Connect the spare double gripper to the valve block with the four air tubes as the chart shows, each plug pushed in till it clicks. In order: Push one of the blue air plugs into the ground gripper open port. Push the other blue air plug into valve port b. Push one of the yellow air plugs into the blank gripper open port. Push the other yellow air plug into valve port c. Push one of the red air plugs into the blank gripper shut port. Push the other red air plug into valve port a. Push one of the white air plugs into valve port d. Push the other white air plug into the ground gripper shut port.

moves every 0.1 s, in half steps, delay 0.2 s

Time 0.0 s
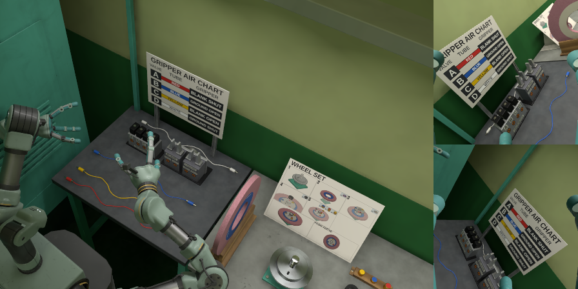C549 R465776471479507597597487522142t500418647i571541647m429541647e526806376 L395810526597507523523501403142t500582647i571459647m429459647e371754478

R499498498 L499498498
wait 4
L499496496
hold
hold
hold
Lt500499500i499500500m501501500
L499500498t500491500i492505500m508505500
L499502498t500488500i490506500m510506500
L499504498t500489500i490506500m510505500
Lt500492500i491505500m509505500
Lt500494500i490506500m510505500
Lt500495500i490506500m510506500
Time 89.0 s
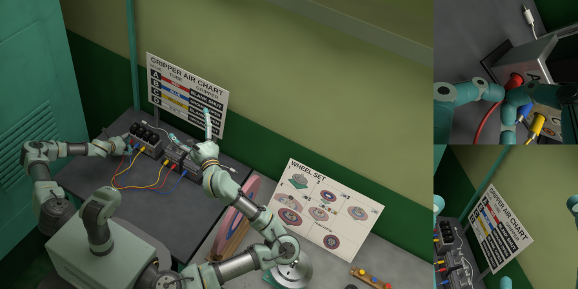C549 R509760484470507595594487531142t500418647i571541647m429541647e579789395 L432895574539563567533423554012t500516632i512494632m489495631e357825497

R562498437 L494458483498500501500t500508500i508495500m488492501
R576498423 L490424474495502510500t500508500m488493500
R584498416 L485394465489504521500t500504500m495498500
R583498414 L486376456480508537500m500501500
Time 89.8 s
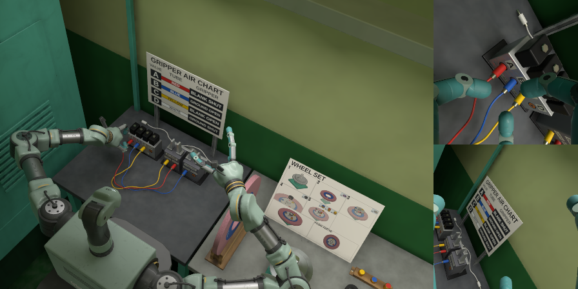C549 R531760462470507595594487530142t500418647i571541647m429541647e585796362 L428871565525579556552441562036t500526633i523487632m477487632e354807498

R578496418 L492386456467514559500e574412532
R564498431 L493408464473510548500e569426526
R545496449 L495432474479506536500e556446518
R526498471 L496460484487504522500
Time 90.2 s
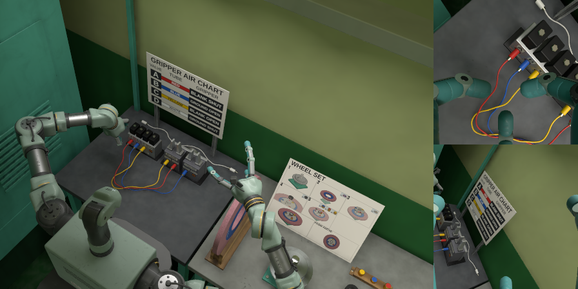C549 R544760449470507595594487530142t500418647i571541647m429541647e583799342 L426854558501592539571472565036t500526633i523487632m477487632e363793502

hold
R500498496
hold
hold
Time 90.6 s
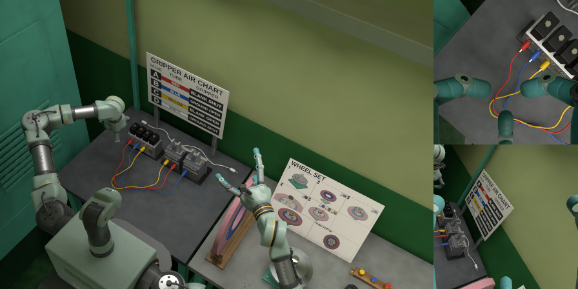C549 R548760446470507595594487531142t500418647i571541647m429541647e581799337 L426849556493594533574483565036t500526633i523487632m477487632e367789504

hold
hold
hold
R497496497
hold
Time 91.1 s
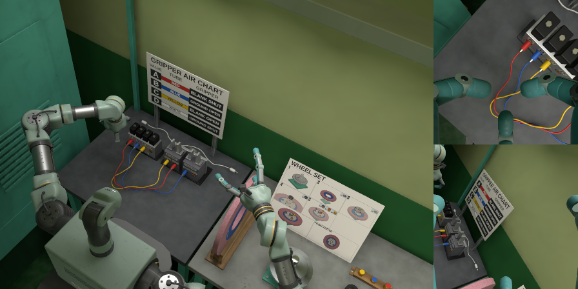C549 R548760446470507595594487530142t500418647i571541647m429541647e581799337 L426849556492594533574483565036t500526633i523487632m477487632e367789504

hold
R497496497
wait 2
B500500498
B500502491
B500504479
B500507466
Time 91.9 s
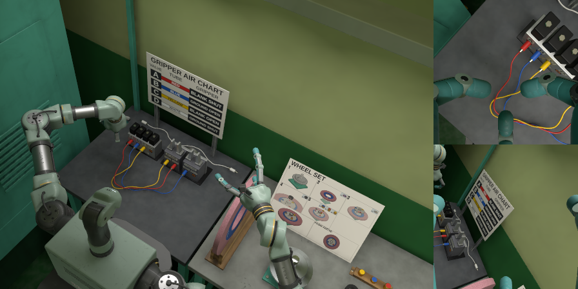C549 R548760445471507595594487530142t500418647i571541647m429541647e581799336 L426849556493594533575483565036t500526633i523487632m477487632e368789504

B500509454
B501511444
B501512435
B501513427
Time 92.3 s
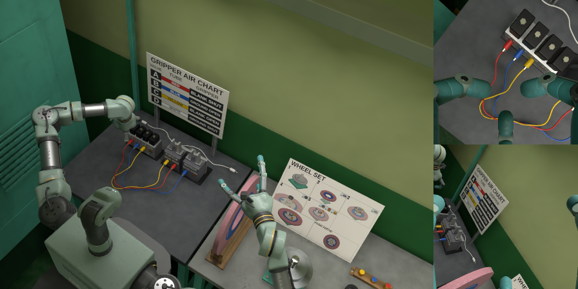C549 R551760436481507598597487520142t500418647i571541647m429541647e571799322 L442849558496594534581483556036t500526633i523487632m477487632e380789514

B501514422
B501515418
B501516416
B501516416
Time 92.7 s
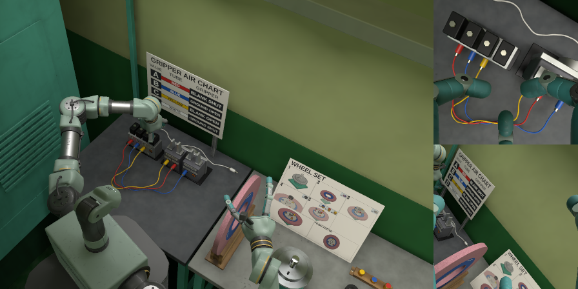C549 R555760416501507600599487500142t500418647i571541647m429541647e551799299 L473849558503594534591483539036t500526633i523487632m477487632e405789528

B501516419
B501515423
B501513429
B501511437
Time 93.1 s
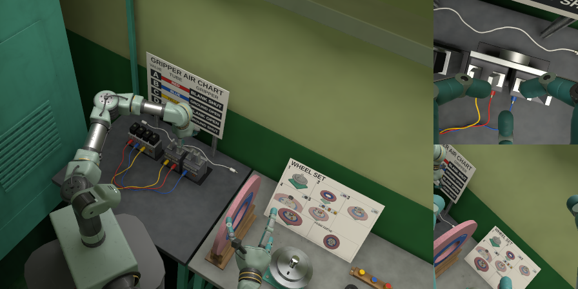C549 R554760392524507597596487477142t500418647i571541647m429541647e524799280 L508849550511594532597483517036t500526633i523487632m477487632e434789537

B501510446
B500509456
B500506468
B500503481
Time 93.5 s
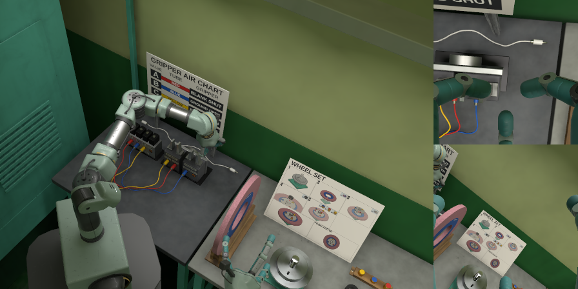C549 R551760376540507591591487461142t500418647i571541647m429541647e503799271 L532849539516594530599483500036t500526633i523487632m477487632e456789538

hold
hold
hold
hold
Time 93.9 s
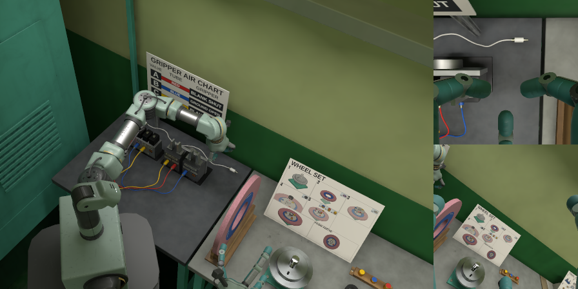C549 R549760371545507589589487456142t500418647i571541647m429541647e498799270 L538849535517594529598483495036t500526633i523487632m477487632e460789538

hold
L507510502
L518528504
L541558508
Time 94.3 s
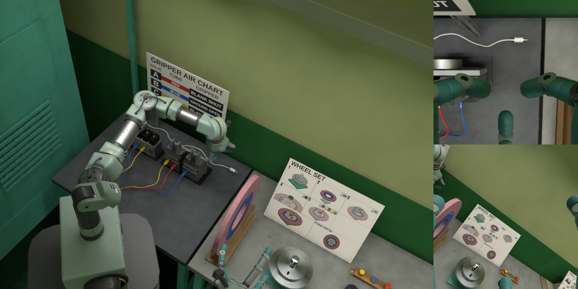C549 R549760371545507589589487456142t500418647i571541647m429541647e498799270 L538849535518594529598483495036t500526633i523487632m477487632e460789538

L558586513498500501500
L569608519
L570622527
L563630536
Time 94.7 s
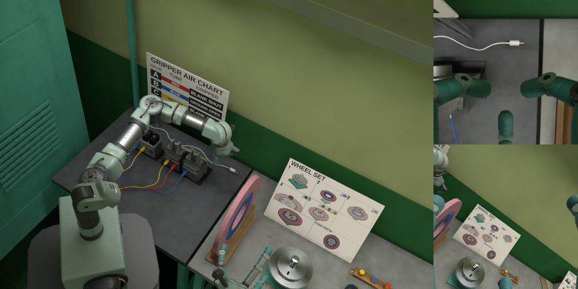C549 R549760371545507589589487456142t500418647i571541647m429541647e499799270 L546861537517594528599484495036t500526633i523487632m477487632e468795535

L553634544
L542628549499500498500
L533618548e550576458
L524592540
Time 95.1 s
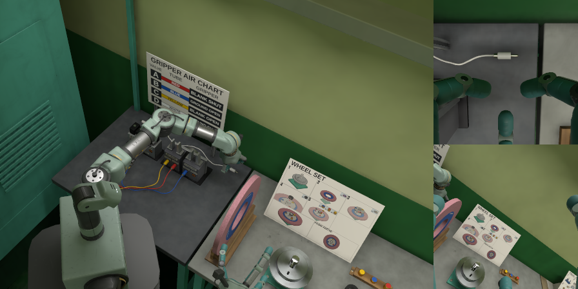C549 R549760371545507589589487456142t500418647i571541647m429541647e498799270 L556882543516595528599484496036t500526633i523487632m477487632e478808530

L515566529
L508534516
hold
hold
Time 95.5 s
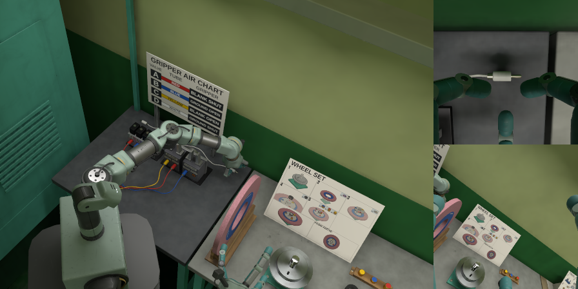C549 R549760371545507589589487456142t500418647i571541647m429541647e499799270 L560896549516595527599484496036t500526633i523487632m477487632e483816525

hold
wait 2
L494508507502502499500
L492518514
L491534522504502499500
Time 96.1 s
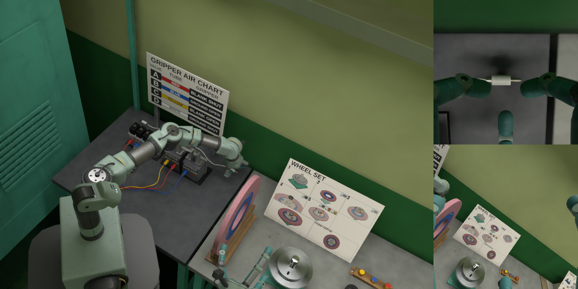C549 R549760371545507589589487456142t500418647i571541647m429541647e499799270 L560896549517595528599484495036t500526633i523487632m477487632e483817525

L494542524
L497542520
L499534513t500496499i496502500m503502500
L500522506t500495499m504502500
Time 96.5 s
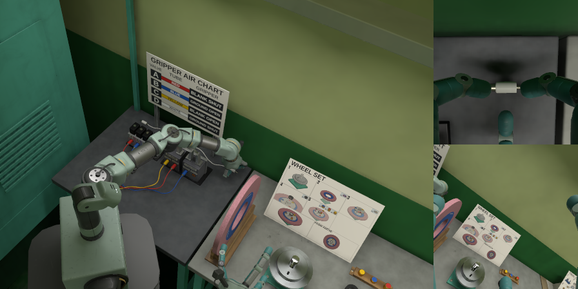C549 R549760371545507589589487456142t500418647i571541647m429541647e499799270 L559902552517594529598483494036t500526633i523487632m477487632e484821523

L499512503t500496500i496502500m504502500
L497508499t500497500i496502500m504502500
Lt500497500i496502500m504502500
Lt500497500i496502500m503502501
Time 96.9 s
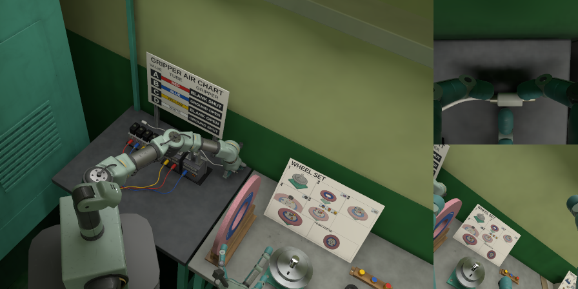C549 R549760371545507589589487456142t500418647i571541647m429541647e499799270 L560905554518594529598483494027t500522632i519489632m481489632e485824522

L498506501t500497500i496503500m503502501
Lt500496500i496503500m503502501
Lt500496500i496503500m503502501
L496506501t500501500i496502500m499500501
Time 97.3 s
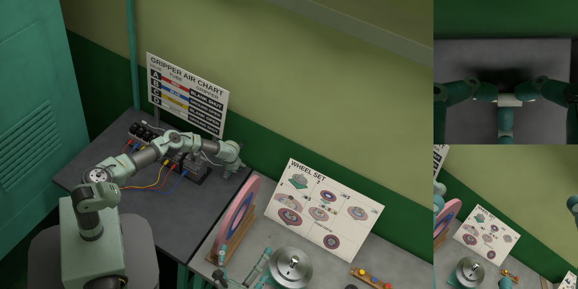C549 R549760371545507589589487456142t500418647i571541647m429541647e499799270 L560906553518594529598483494019t500518633i514492633m485491632e485824521

Lt500500499i499500499m500501499
Lt500497498i496502497m504503498
Lt500494497i493503495m507504496
Lt500492496i491504494m509505495
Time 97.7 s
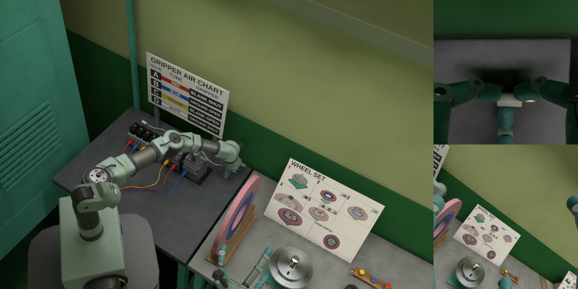C549 R549760371545507589589487456142t500418647i571541647m429541647e499799270 L559906554518594529598483494017t500518633i513494633m486492632e485824521

Lt500493496
hold
Li491503494
Lt500495497i491502494
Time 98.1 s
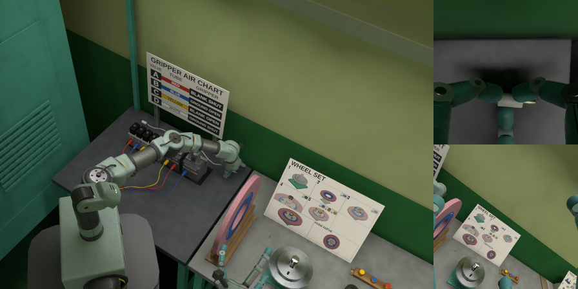C549 R549760371545507589589487456142t500418647i571541647m429541647e499799270 L560906554518594529598483494014t500516632i512495632m485491632e485824521

L496504501
L497496499
L497484497
L498460494
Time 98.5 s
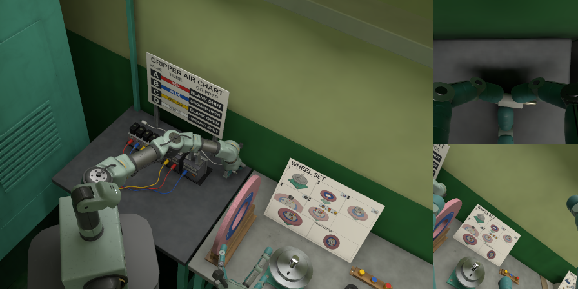C549 R549760371545507589589487456142t500418647i571541647m429541647e499799270 L559906554518594529598483494014t500515632i512495632m485492632e485824521

L497432491t500497498i492501495m512505492
L495400487t500499500i496498498m510504493e482438526
L496376482t500500501i496498499m510503494e482424526
L495358481499500498500m510503493
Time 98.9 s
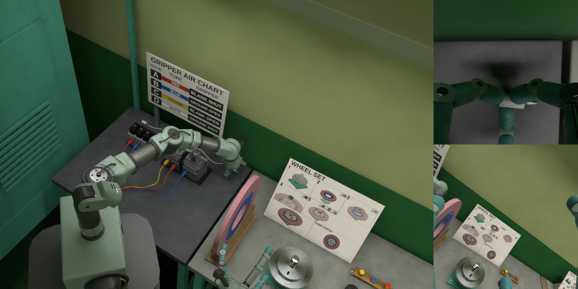C549 R550760371545507589589487456142t500418647i571541647m429541647e498799270 L560898553518594529598483494013t500514631i510495631m484492633e483818525

L496346478499500498500t500499500i495499498m512505492
L492340479500500496500t500498499i493500497m513505491
L490338478502500493500t500497498i492500496
L485338478501500491500e468416516
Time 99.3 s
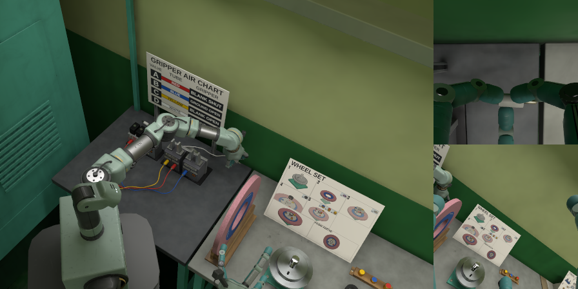C549 R549760371545507589589487456142t500418647i571541647m429541647e498799270 L559874549519594529598482494013t500514632i511495632m484491633e478805530

L483338477503500490500
L483336477503502490500t500498498
L482338475502502489500
L483338477502502489500
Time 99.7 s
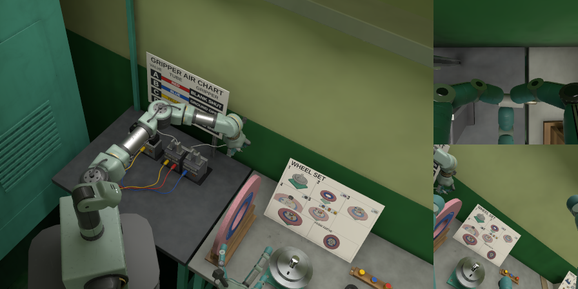C549 R549760371545507589589487456142t500418647i571541647m429541647e499800270 L557848546525592531597476493013t500514632i510494632m484491633e472791533

L483338477502500489500t500499500i494499497m512504492
L483338477504500488500t500500501i495499497m511504492
L483338477504500488500i496499498m510504493e488428485
L482338475504502488500e487424481
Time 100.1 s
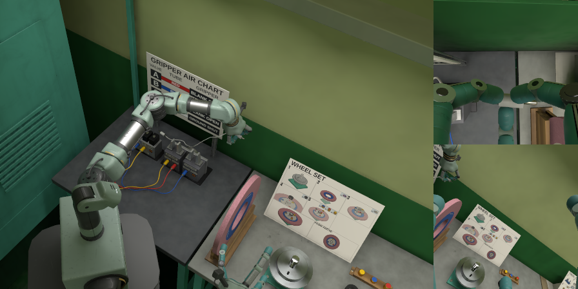C549 R549759371545507589589487456142t500418647i571541647m429541647e499800270 L555822542531590532595470492013t500515632i510494632m484491633e468780533

L480338475502502489500t500500499e489422476
L480338475502500489500
L477342472502500489500
L469350456504500488500m511504493
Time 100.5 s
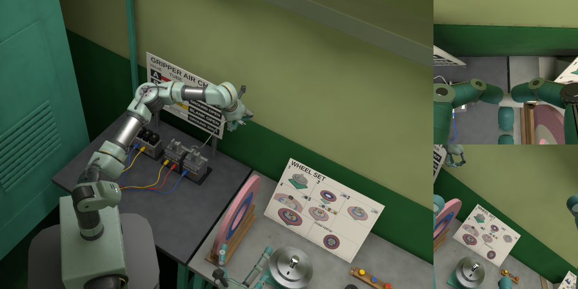C549 R549760371545507589589487456142t500418647i571541647m429541647e498799270 L553797538537587533593463491014t500516632i511494632m485492632e465768530

L455366436502500489500
L439392410503502490500
L425420389
L415448376501500497500e450436476
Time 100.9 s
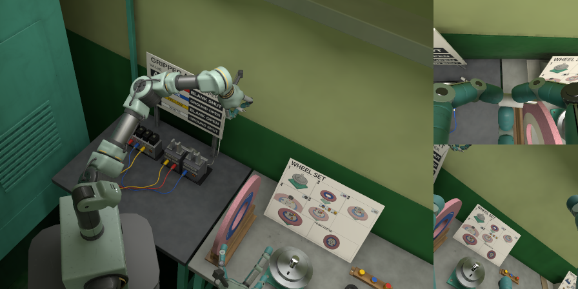C549 R550760371545507589589487456142t500418647i571541647m429541647e498799270 L548774529543583534590457490014t500516632i511494632m485492632e461757525

L411470371t500498499i494499497m512504492e452436473
L411484369t500497499i493500496m513505491e452438469
L414490372
L423494386
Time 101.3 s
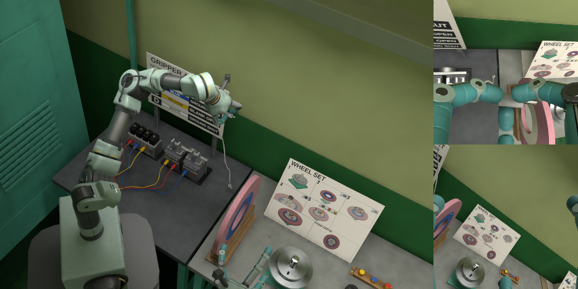C549 R549759371545507589589487456142t500418647i571541647m429541647e498799270 L534767509545582535589456490014t500516632i511494632m485491632e452747522

L435494405
L452496433
L467498457
L482498479t500498499i494499497m511504492
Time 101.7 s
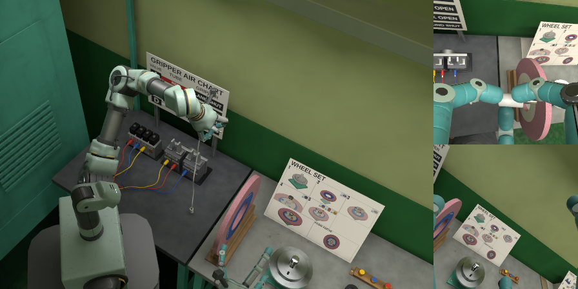C549 R549760371545507589589487456142t500418647i571541647m429541647e499799270 L523767492544582535589456490014t500516632i511494632m485491632e447739516

Lt500499499i495499498m510503494
L496498500
hold
Lm510504493
